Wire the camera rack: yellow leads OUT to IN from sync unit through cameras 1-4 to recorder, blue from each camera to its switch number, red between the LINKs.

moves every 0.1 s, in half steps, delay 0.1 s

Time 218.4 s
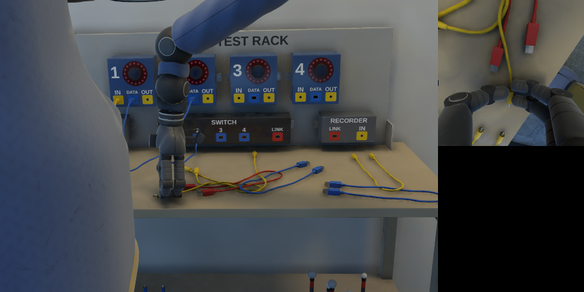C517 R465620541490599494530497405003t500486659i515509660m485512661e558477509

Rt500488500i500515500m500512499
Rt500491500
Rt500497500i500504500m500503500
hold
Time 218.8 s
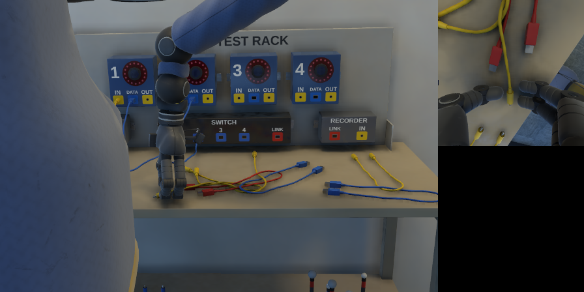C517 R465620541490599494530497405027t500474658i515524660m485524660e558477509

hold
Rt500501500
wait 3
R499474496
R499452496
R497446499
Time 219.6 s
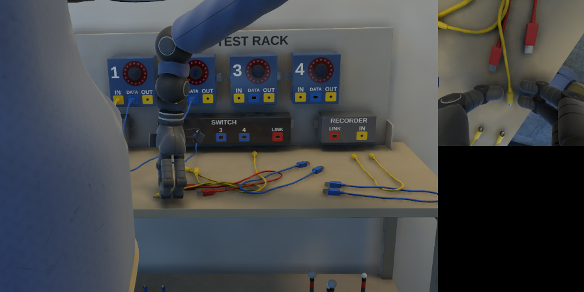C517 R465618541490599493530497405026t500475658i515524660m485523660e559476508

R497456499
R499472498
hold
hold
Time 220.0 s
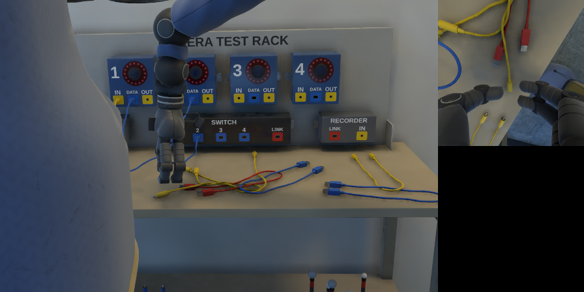C517 R465609541490599494530497405026t500475658i515524660m485523660e561471507

hold
R515484505500502500500e513490490
R537468513500508500500e531482475
R562450521500514500500e547476460
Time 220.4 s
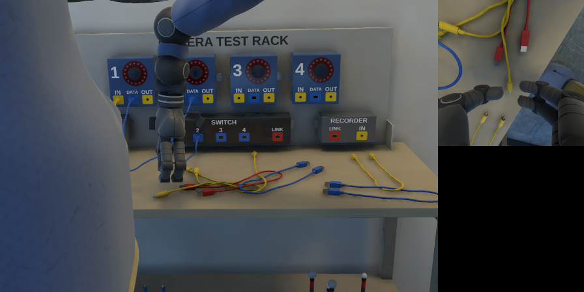C517 R466608542490599494529497404026t500475658i515524660m485523660e561470506

R579440525498518501500e561474446
R583432530498520501500e558472445
R575440527500520500500e548480451
R558452522500514500500
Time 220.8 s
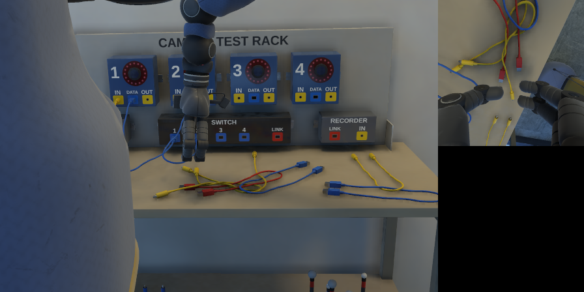C517 R482597547488599494517496402026t500475658i515524660m485523660e573465496

R538468515499508498500
R518482508
hold
hold
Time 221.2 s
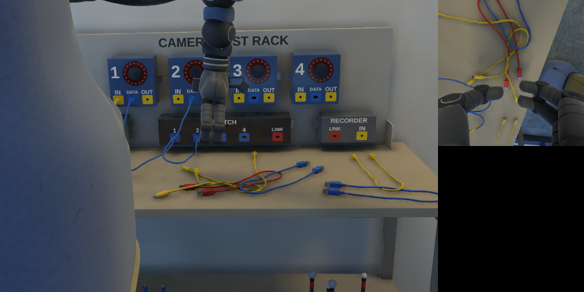C517 R491590551488599495510496401026t500475658i515524660m485523660e578462490

R499498496500500500500
R496498495i500501500
R479502491t500502500i500499500m500499500
R456510485500498500500t500501500
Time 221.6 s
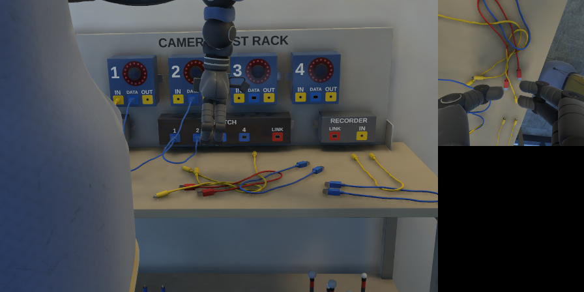C517 R491590551488599495510496401026t500475658i515524660m485523660e578462490

R430520476500490500500t500502499i500498499m500498499
R413524470502480499500t500505498i500496499m500496499e452508547
R405530466502472499500t500501500i500499500m500499500e441506553
R407536465500466500500t500498501i500500501m500501501e438512554
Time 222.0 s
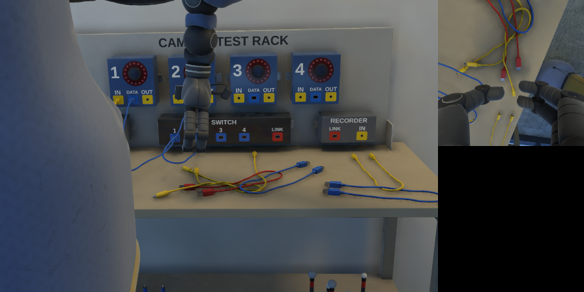C517 R478594547488599494517496402021t500478658i515522659m485521659e571463497

R424546472500470500500
R442554478500478500500t500498501
R468554485501488502500
R490540495501496502500
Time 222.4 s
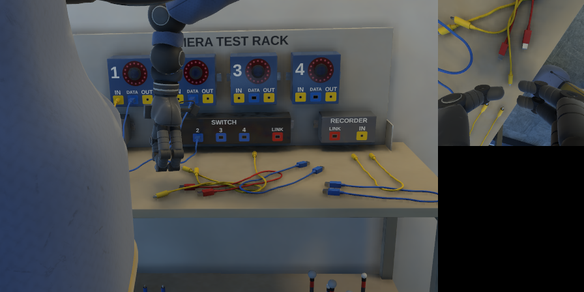C517 R462604541490599492537496407023t500476658i515522660m485522660e558467508

R501520497
hold
hold
hold
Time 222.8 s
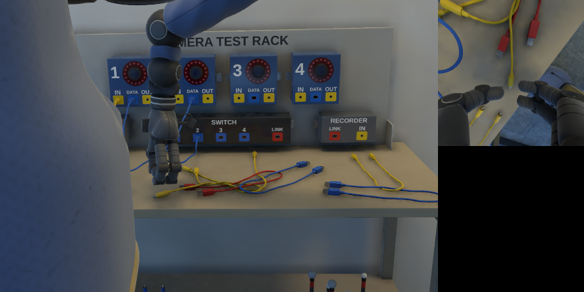C517 R461610540490599492539496408023t500476659i515522660m485522660e557471509

R497498499
R500502500
R502506499
R504506499500502500500
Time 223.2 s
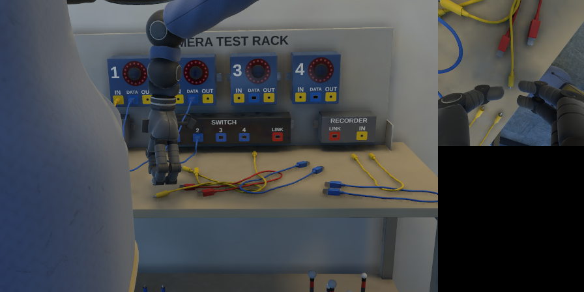C517 R461611540490599492539497408023t500476659i515522660m485522660e557471509

R504506500
R503506501
R502506499
R502506499
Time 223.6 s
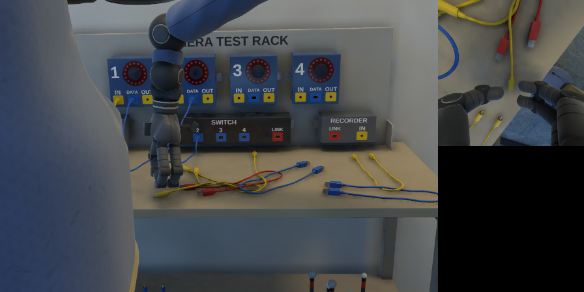C517 R462613541489599492538496408023t500476659i515522660m485522660e557473509

R504506500
R504506500500502500500
R504506499
R502506499
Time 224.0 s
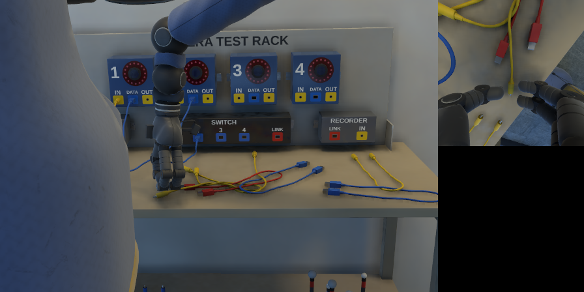C517 R463615541489599492537496407023t500476659i515522660m485522660e558474509

R502506499
R502506499501502497500e497500503
R502506499
R499506498500500500500
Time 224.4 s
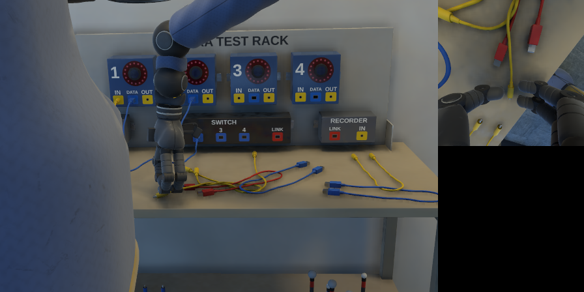C517 R464617541490599492537496407023t500476659i515522660m485522660e558475509

R499508498
R499506498
R499506498
R499506498
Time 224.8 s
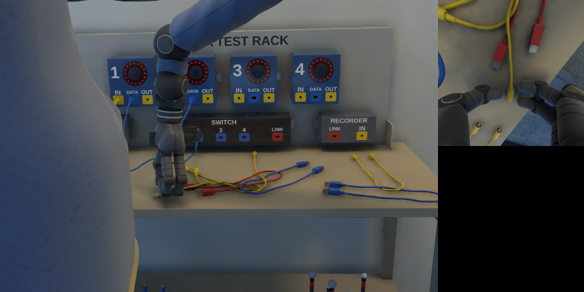C517 R464619541490599492537496407023t500476659i515522660m485522660e557476509

R497506499
R497506499
R499508498
R499508498
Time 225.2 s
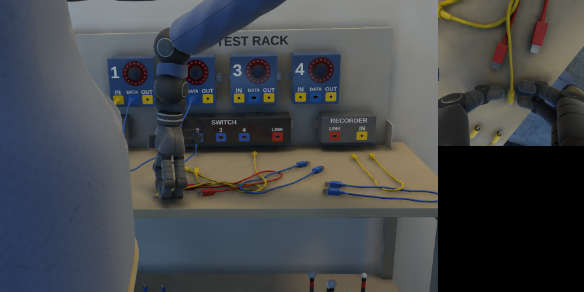C517 R464621541490599492537496407023t500476659i515522660m485522660e557477510

R499496498
hold
hold
hold
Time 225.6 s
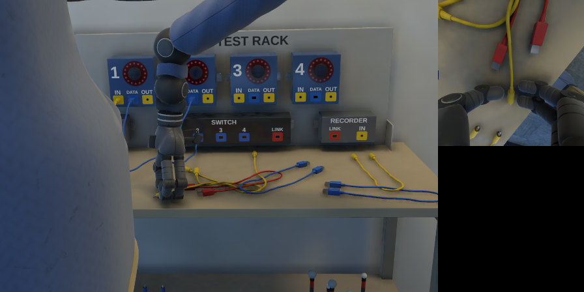C517 R464621541490599492537496407024t500476659i515522660m485522660e557477510

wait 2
R499496496t500506500i500496501m500495500
R499494496
R497494499i500495500m500495500
Rt500503500i500494500m500495500
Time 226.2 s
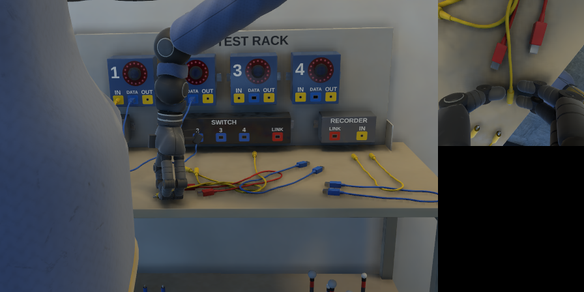C517 R464620541490599492537496407017t500480659i515519660m485519660e557477509

Rt500503500i500494500m500495500
Rt500503500i500495500m500495500
Rt500504500i500494500m500495500
Rt500499500i500499500m500499500
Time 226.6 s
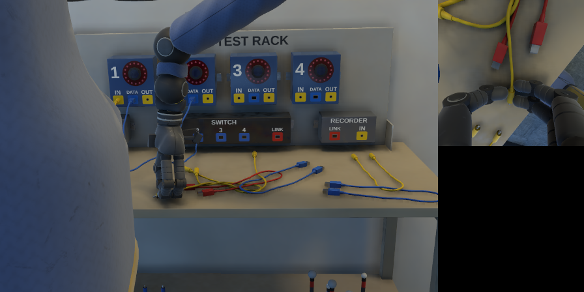C517 R464620541490599492537496407008t500484659i515513661m485514660e557477510

Rt500507496i500494497m500494497
Rt500515490i500488492m500488493
Rt500520487i500484490m500484490
Rt500518488m500484491
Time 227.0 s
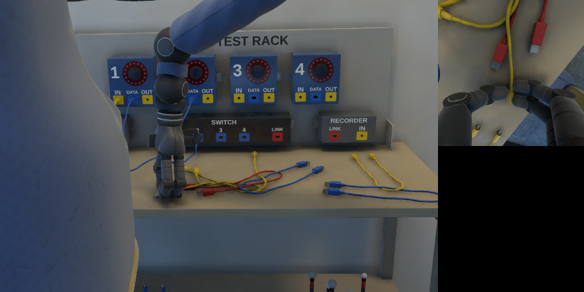C517 R464620541490599492537496407005t500485658i515511660m485512660e557477510

hold
hold
R499470498
R504442500500504500500
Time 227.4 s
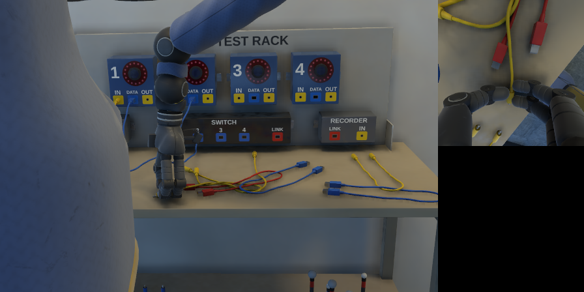C517 R464620541490599492537496407004t500486658i515511660m485512660e557477510

R528418511500522500500
R557410519500540500500e558460451
R584420534500556500500e574468437
R598442543500566500500e574484432
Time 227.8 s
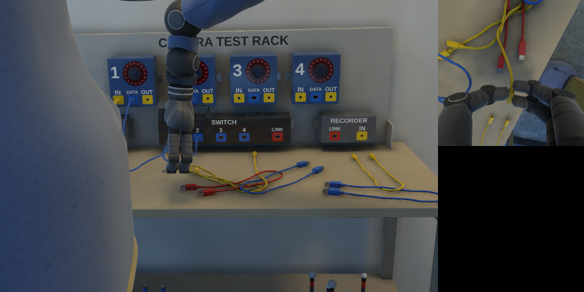C517 R473603545488599495517497402004t500486658i515511660m485512660e566469503

R604462556500574500500e561504442
R595466572500580500500e543506457
R572480592499582498500e518506485
R550494607499582498500e490514513
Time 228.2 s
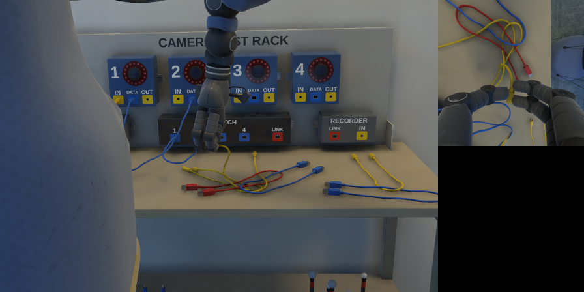C517 R494595559487599501462496408004t500486658i515511660m485512660e579467490

R525506619501580497500e467520536
R509516623502580499500e451530551
R499528623502576499500e438538561
R495542614503568497500e429544564
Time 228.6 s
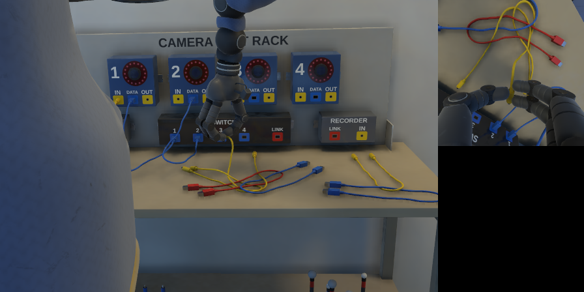C517 R500597585489599507416495445004t500486658i515511660m485512660e573471496

R493564591503558497500e435554558
R494580567504546499500e445562545
R495572541504524499500e459556531
R495554521e471544520
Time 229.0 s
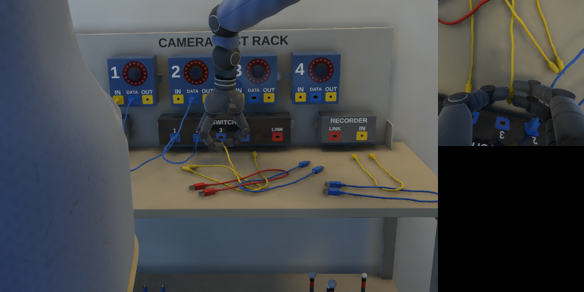C517 R499612603494599510402496481004t500486658i515511660m485512660e560481508

R495522509504500499500e485522510
R496506500e491510506
hold
hold
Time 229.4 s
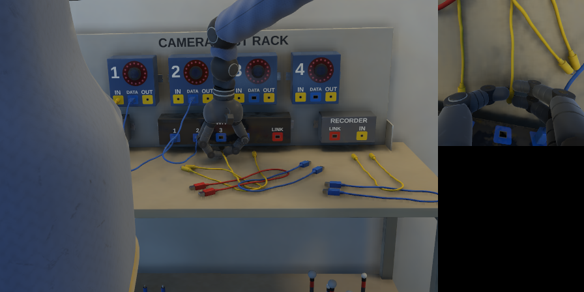C517 R499617605495599511402497482004t500486658i515511660m485512660e556485510

hold
hold
R497500497
R497502497
R497504499
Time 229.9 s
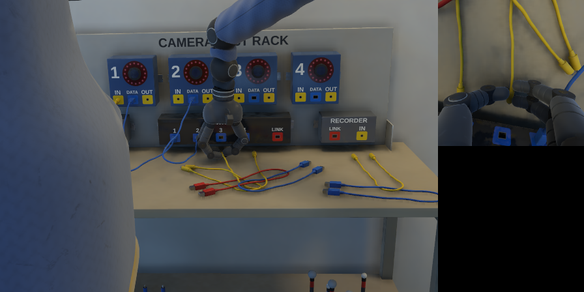C517 R499618605495599511402497482004t500486658i515511660m485512660e556486510

R499504498
R499506498
R499506498
R497506499
